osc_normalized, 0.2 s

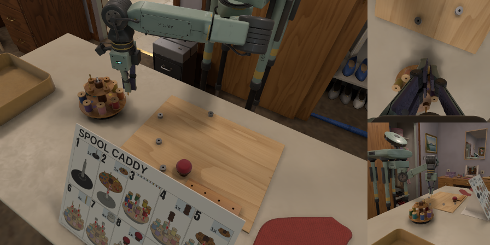R 689 -150 164, 0 0 -100, 94 35 0, 3. Base. Camera 1168 325 709, -60 -32 -73, -52 85 5

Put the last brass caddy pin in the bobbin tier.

[-0.075, -0.277, 0.047, -0.003, 0.005, 0.011, 1.00, 0.000, 0.000, 0.000]
